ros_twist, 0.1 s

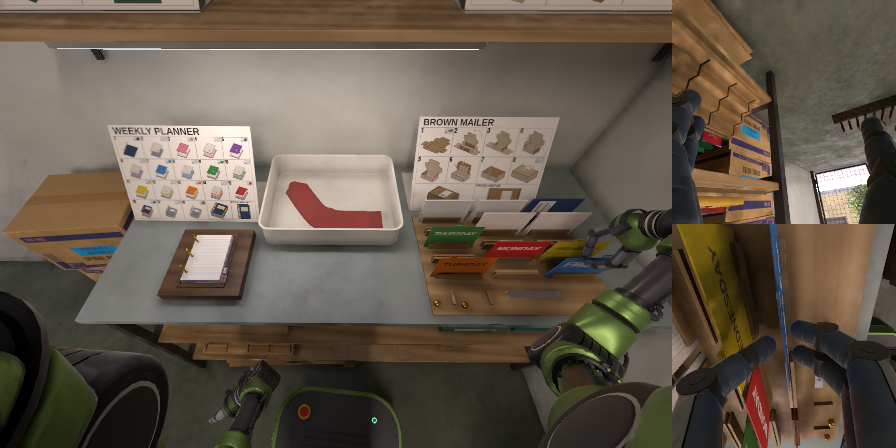R 522 -610 919, 0 7 -100, -100 -10 0, 12, tips 0 -15 145, 12 14 146, -12 13 147. L 159 365 461, 9 49 -87, -89 43 16, 126, tips 0 75 145, 12 -74 147, -12 -74 147. Base. Head 6 53. Camera 106 6 1522, 60 6 -80, 10 -100 0

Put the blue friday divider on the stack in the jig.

right_twist: {linear: {x: -0.002, y: -0.004, z: -0.011}, angular: {x: 0.00, y: 0.00, z: 0.00}}
right_gripper: {position: 0.004}
right_thumb: {thumb_x: 0.000, thumb_y: 0.011, thumb_z: 0.000}
right_index: {index_x: 0.000, index_y: -0.013, index_z: 0.000}
right_middle: {middle_x: 0.000, middle_y: -0.013, middle_z: 0.000}
left_twist: {linear: {x: 0.000, y: 0.000, z: 0.000}, angular: {x: 0.00, y: 0.00, z: 0.00}}
left_gripper: {position: 0.126}
left_thumb: {thumb_x: 0.000, thumb_y: 0.000, thumb_z: 0.000}
left_index: {index_x: 0.000, index_y: 0.000, index_z: 0.000}
left_middle: {middle_x: 0.000, middle_y: 0.000, middle_z: 0.000}
cmd_vel: {linear: {x: 0.000, y: 0.000}, angular: {z: 0.00}}
head: {pan: 0.00, tilt: 0.00}
